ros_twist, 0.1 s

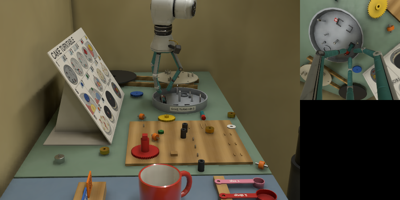R 566 2 59, 2 -11 -99, 98 20 0, 27, tips 0 -20 199, 17 10 199, -17 10 199. Base. Camera 442 1190 459, 13 -93 -35, -99 -14 -1

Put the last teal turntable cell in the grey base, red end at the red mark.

twist: {linear: {x: -0.146, y: 0.121, z: 0.050}, angular: {x: 0.15, y: -0.01, z: -0.08}}
gripper: {position: 0.028}
thumb: {thumb_x: 0.000, thumb_y: 0.000, thumb_z: 0.000}
index: {index_x: 0.000, index_y: 0.000, index_z: 0.000}
middle: {middle_x: 0.000, middle_y: 0.000, middle_z: 0.000}
cmd_vel: {linear: {x: 0.000, y: 0.000}, angular: {z: 0.00}}
